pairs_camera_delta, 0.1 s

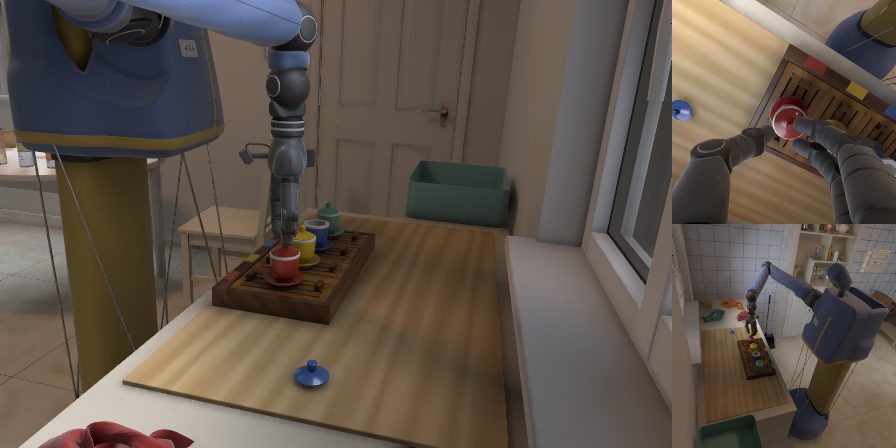R -94 11 994, -4 95 30, -18 -30 94, 23, tips 0 -23 177, 15 22 178, -15 22 178. Base. Camera 475, 4 -95 -30

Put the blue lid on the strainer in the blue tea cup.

position x=+9 y=+4 z=-36 rotation rx=+0.0 ry=+0.0 rz=+0.1 grip=+1 thumb thumb_x=+0 thumb_y=-1 thumb_z=+0 index index_x=+0 index_y=+1 index_z=+0 middle middle_x=+0 middle_y=+0 middle_z=+0 | base forward=+0 left=+0 turn_left=+0.0
